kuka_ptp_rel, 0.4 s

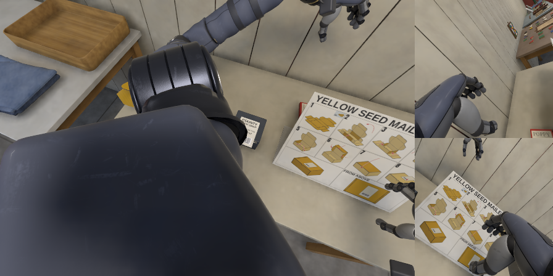R joints 30 31 -43 118 46 -51 1, 491 0 230, 24 35 -91, 52 74 42, 71, tips 15 3 125, 21 89 125, 4 90 126, -12 90 122, -27 92 108. L joints 7 58 21 114 59 -64 7, 536 439 372, 42 -3 -91, -90 8 -42, 63, tips 15 -8 125, 21 -86 125, 4 -86 126, -12 -86 121, -28 -88 109. Torso joints 777. Base. Head 75 64. Camera 65 60 687, 11 43 -90, 97 -25 0

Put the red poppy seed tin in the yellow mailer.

R: PTP_REL {A1 -0.15, A2 0.11, A3 0.03, A4 0.14, A5 -0.04, A6 0.10, A7 -0.01}
R: GRIP(71.4)
L: PTP_REL {A1 18.03, A2 -0.49, A3 -25.22, A4 -19.78, A5 9.49, A6 -3.23, A7 -19.84}
L: GRIP(76.5)
L: SET_thumb({thumb_x 0.0, thumb_y 6.8, thumb_z 0.0})
L: SET_index({index_x 0.0, index_y -6.9, index_z 1.0})
L: SET_middle({middle_x 0.0, middle_y -7.0, middle_z 0.0})
L: SET_ring({ring_x 0.0, ring_y -7.1, ring_z 0.0})
L: SET_little({little_x 0.2, little_y -6.0, little_z -2.3})
